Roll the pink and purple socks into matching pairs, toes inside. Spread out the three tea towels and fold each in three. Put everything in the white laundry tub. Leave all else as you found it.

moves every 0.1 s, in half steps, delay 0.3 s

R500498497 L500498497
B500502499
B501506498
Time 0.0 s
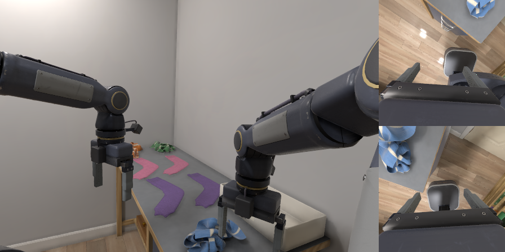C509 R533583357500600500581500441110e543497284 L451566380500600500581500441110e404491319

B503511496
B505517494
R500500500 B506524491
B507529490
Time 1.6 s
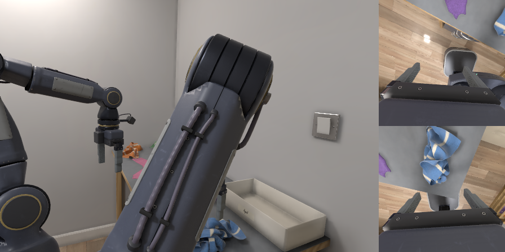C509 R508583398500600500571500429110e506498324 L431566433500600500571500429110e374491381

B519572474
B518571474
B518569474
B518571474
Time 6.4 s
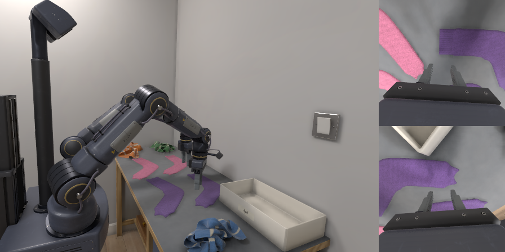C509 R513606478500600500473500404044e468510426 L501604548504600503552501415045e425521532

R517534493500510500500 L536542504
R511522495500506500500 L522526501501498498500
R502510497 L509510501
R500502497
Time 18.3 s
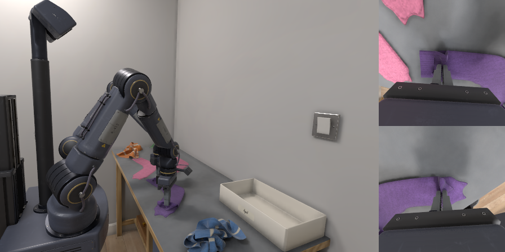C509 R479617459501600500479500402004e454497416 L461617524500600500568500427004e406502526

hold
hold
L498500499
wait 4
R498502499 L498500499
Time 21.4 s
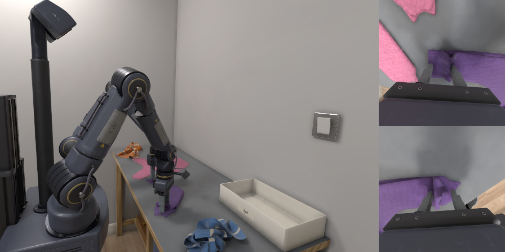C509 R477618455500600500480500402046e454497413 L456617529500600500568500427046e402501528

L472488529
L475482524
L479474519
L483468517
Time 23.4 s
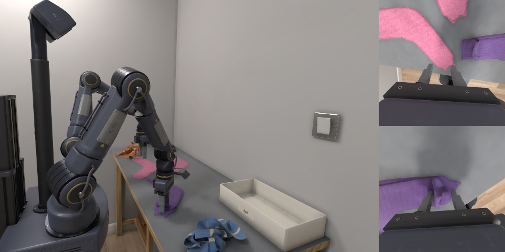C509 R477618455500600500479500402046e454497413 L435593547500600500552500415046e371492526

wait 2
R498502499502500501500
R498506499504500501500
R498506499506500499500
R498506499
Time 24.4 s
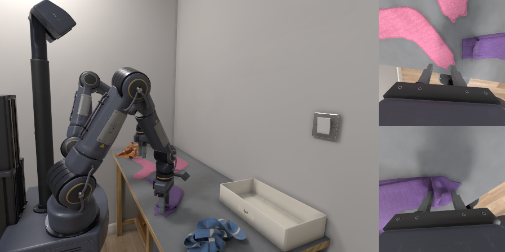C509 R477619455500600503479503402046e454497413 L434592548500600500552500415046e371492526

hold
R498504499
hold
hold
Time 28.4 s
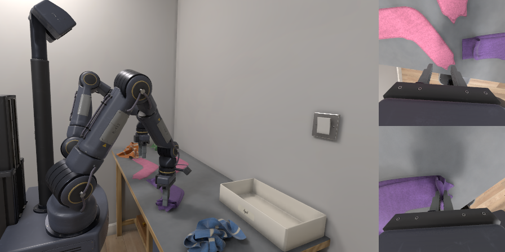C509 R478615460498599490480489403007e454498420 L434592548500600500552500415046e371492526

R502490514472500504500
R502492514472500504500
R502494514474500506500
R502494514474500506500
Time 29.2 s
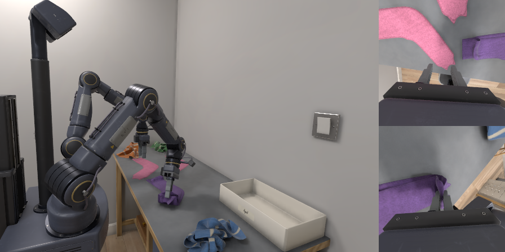C509 R479612466490587451482450415007e457510443 L434592548500600500552500415046e371492526

R503512510476500505500
R501514506478500504500
R499514502482500504500
R498512499488500503500
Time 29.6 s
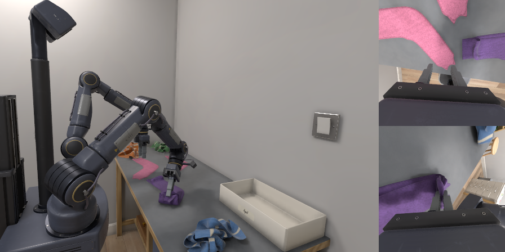C509 R480613470486575435485434427007e458520454 L434592548500600500552500415046e371492526

hold
R500502497498500499500
hold
hold
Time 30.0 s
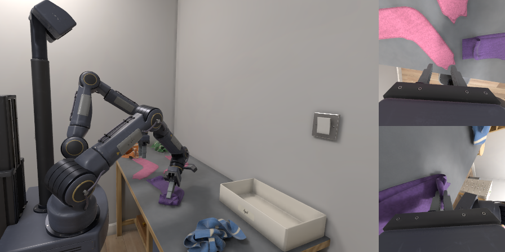C509 R480616470485568428487426434007e458527459 L434592548500600500552500415046e371492526

hold
hold
R501498496
R501500496
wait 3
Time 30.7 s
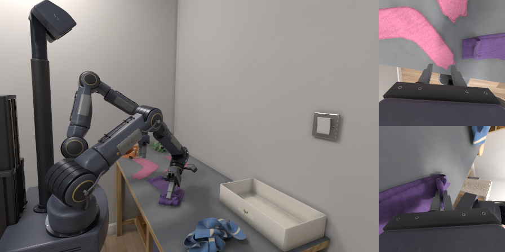C509 R480616470485568428486427434007e458527459 L434592548500600500552500415046e371492526

R501496496500500500513
R499494494
R499492494502500501500
R498492496
R498494496
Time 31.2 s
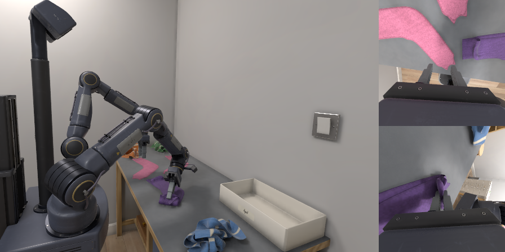C509 R480615470485568428486426434007e458526459 L434592548500600500552500415046e371492526

hold
hold
hold
hold
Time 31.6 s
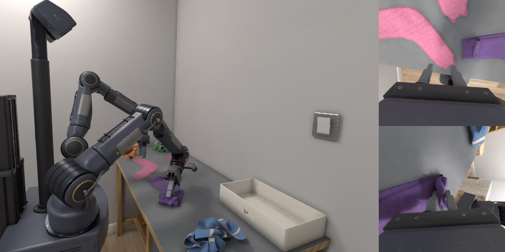C509 R480614469485568428487427433020e458525458 L434592548500600500552500415046e371492526

hold
R500498503
R502498511
R505496521501500498500
R504494528
R504488528507498497500
R504482525512498497500
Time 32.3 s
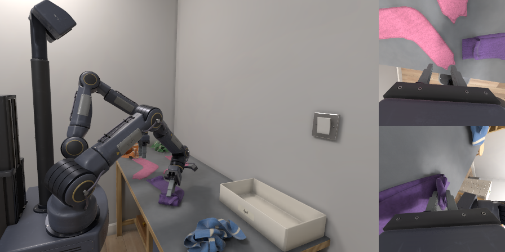C509 R481614472485568429486427433020e458527459 L434592548500600500552500415046e371492526

R502476514521500495500
R500474503528500496500
R500472497532500493500
R500476497533500492500
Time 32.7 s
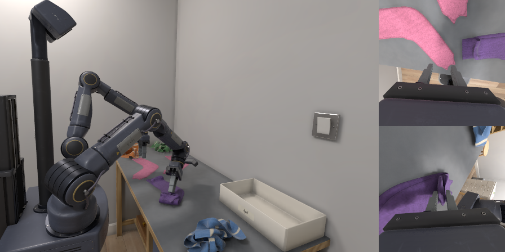C509 R482611477487575435485434427020e457524458 L434593548500600500552500415046e371492526

R498482496532500493500
R499488492532500493500
R497490488534500495500
R496492485534500495500
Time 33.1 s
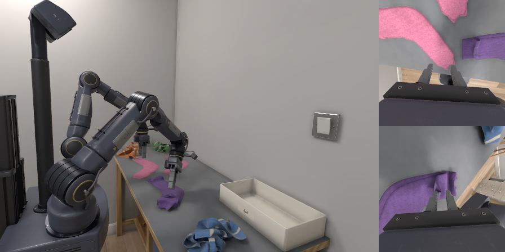C509 R482606477491589454482454413020e455511446 L434592548500600500552500415046e371492526

R496492482532500493500
R497494480532500493500
R495494479529500494500
R495496479526502494500
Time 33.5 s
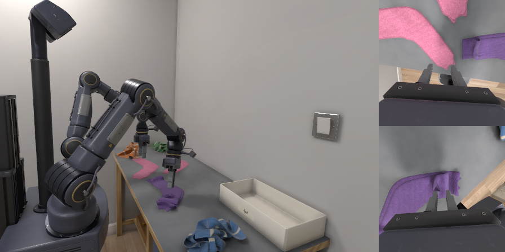C509 R481604474496597478481477405020e453501431 L434592548500600500552500415046e371492526

R495498484520500497500
R497498488513500499500
hold
R500498497503500500500
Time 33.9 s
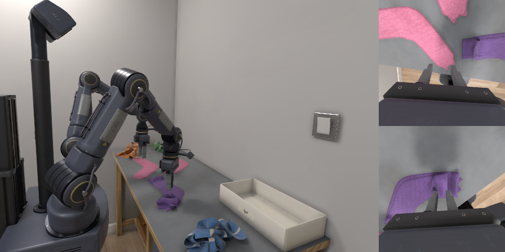C509 R480604471500600497480497402020e451496419 L434592547500600500552500415046e371492526

hold
hold
R497500488501500498522
R494504478504500498500
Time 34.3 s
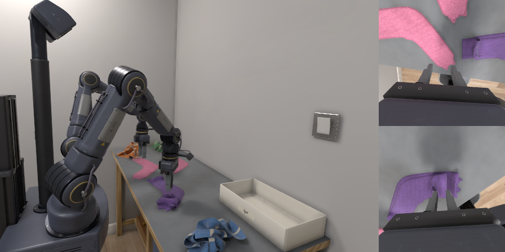C509 R480604470500600500480500402020e450496417 L434592548500600500552500415046e371492526

R492508467508500499500
R493512463510498500500
R493516463511498498500
R492520467510498497500
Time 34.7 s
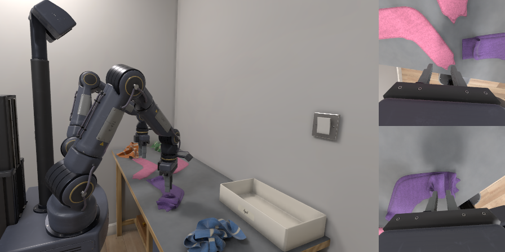C509 R479605466501600504480504402035e449494413 L434592548500600500552500415046e371492526

R493522475510498497500
R495524479511500498500
R496530485511500498500
R497534490511500498500
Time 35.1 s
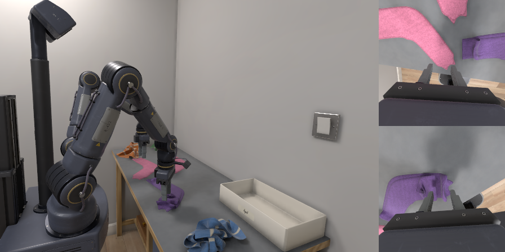C509 R478609459503599511482512402042e449494407 L434592548500600500552500415046e371492526

R498530496508500499500
R497522498506500499500
R498510499
hold
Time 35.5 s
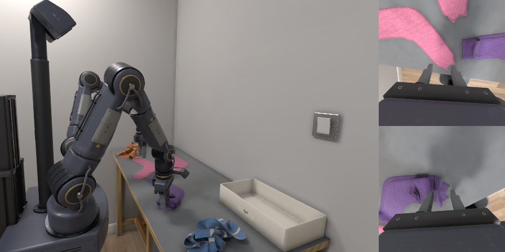C509 R478616457504598519482519404042e452495406 L434592548500600500552500415046e371492526

hold
R500500500500500500460
R500502503500500500460
R499502504500500500460
R499500504
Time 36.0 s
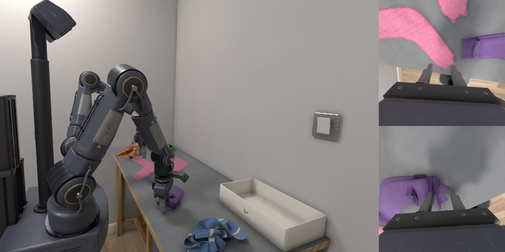C509 R478618457504598520482520404042e453496406 L434592548500600500552500415046e371492526

R499500504501500498469
R499502504
R500502503500500500500
hold
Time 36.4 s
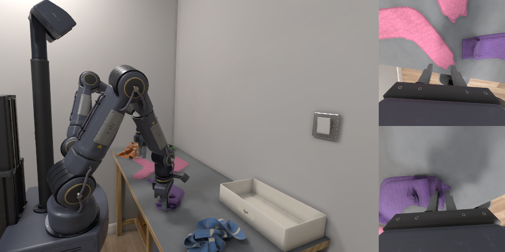C509 R478618458504598520482521404004e454496408 L434592548500600500552500415046e371492526

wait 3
R499500502
R499494502496500502500
R499484502490500503500
R499476504483500503500
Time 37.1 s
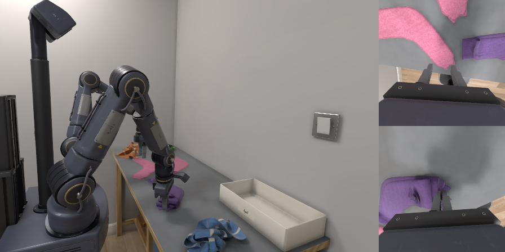C509 R478618459504598520482520404003e454496408 L434592548500600500552500415046e371492526

R501472508478500504500
R501474513472500504500
R501478516469500505500e506510546
R503480520468500507500e510516554
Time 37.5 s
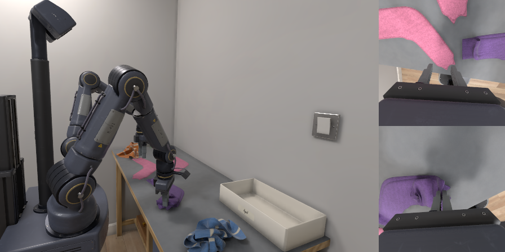C509 R478615460502599511482511402003e452496412 L434592547500600500552500415046e371492526

R504484522468500507500
R502488524466500505500
R504494522468500504500
R504498522469500505500
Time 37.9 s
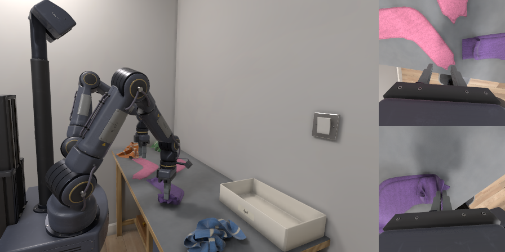C509 R479610464497599488482488402003e453498423 L434592548500600500552500415046e371492526

R504500522468500507500
R504502522468500507500
R504502525468500507500
R504504522469500505500
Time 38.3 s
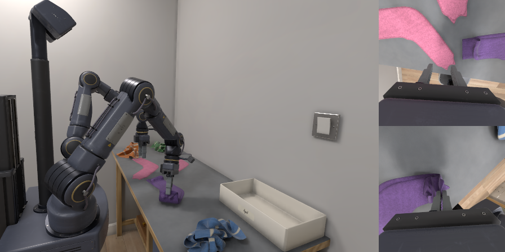C509 R480609469493593464483464408003e455506439 L434592548500600500552500415046e371492526

R502508521469498505500
R502514518469498505500
R501518516472500504500
R503516510480500503500
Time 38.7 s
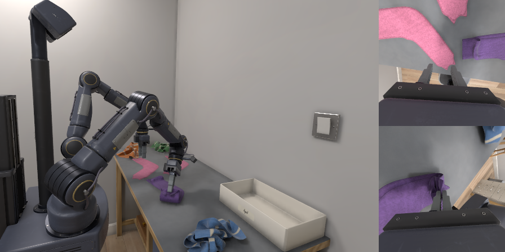C509 R481610475489582443485442420003e456518454 L434592548500600500552500415046e371492526

R501510506488500503500
R500504500493500503500
hold
R500500497
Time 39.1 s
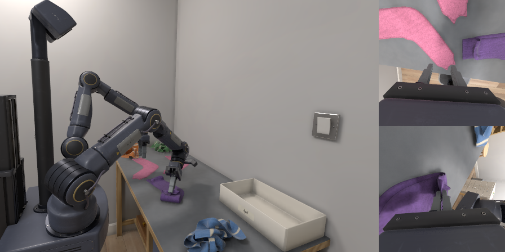C509 R482613479487570429487428431003e457530463 L434592548500600500552500415046e371492526

hold
R500500500
R500502503
R501504508
R502504511501500498500
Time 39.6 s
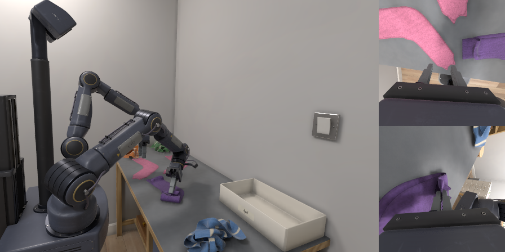C509 R482614479486568428488427433003e457531464 L434592548500600500552500415046e371492526

R503504510
hold
R500502500
hold
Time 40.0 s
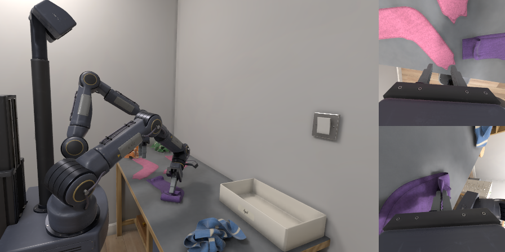C509 R482615481487569428487427433003e457534465 L434592548500600500552500415046e371492526

hold
R500498497
R500498497498500499512
R500496497
R498496496
R498496496
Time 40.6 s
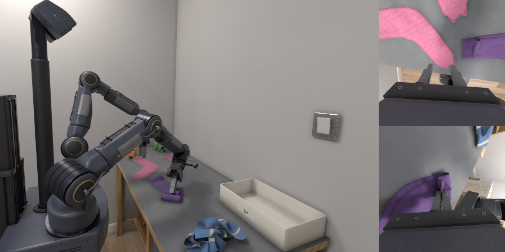C509 R482615482487569428487427433003e457534465 L434592548500600500552500415046e371492526

hold
hold
hold
hold
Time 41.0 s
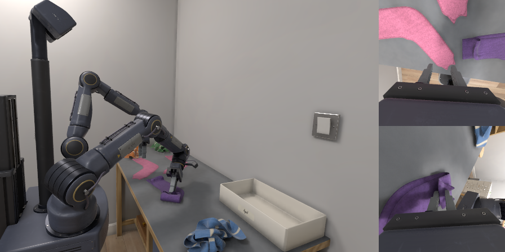C509 R482615481487568428487427433015e457534465 L434592548500600500552500415046e371492526

hold
R502500504
R502500511500500503500
R503500520
R504500528502500501500
R505494534506500499500
R505486534508500499500
